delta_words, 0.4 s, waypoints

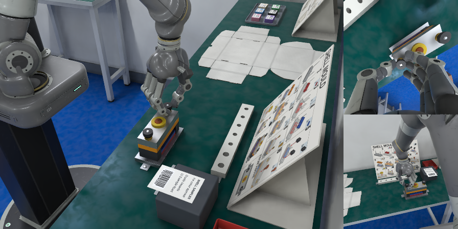R -37 555 768, -7 100 -4, -87 -8 -49, 23, tips 0 -23 176, 30 18 177, 0 23 178, -30 19 177. Camera 670, -3 61 79, 100 5 0

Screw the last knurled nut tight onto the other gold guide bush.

R left 1 near 1 cw 54 close 15t500506498i500500500m500493498r500499500
